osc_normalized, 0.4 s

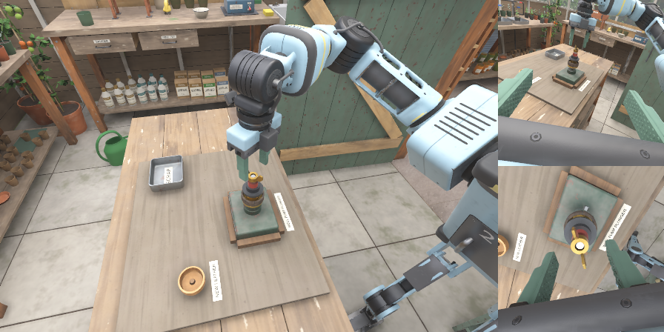R 495 -416 210, 0 1 -100, -93 -38 -1, 58. L 411 92 294, 15 -99 -7, -99 -15 0, 110. Base. Camera 677 -73 604, -31 -63 -71, -90 44 1

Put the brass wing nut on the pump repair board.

[0.000, 0.000, 0.000, 0.000, 0.000, 0.000, -0.05, 0.000, 0.000, 0.000, 0.000, 0.000, 0.000, -1.00, 0.000, 0.000, 0.000]
